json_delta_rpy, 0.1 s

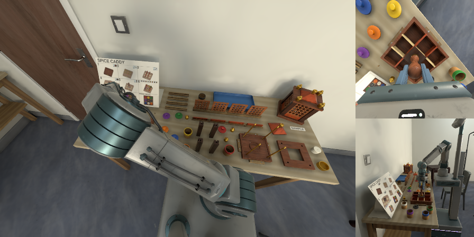R 330 493 137, 0 0 -100, -77 64 0, 32. Base. Head 9 56. Camera -7 162 738, 55 9 -83, 16 -99 0

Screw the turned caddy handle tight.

{"arm": {"rotation": {"roll": 0.0, "pitch": 0.0, "yaw": 7.5}, "grip": 0.40}}
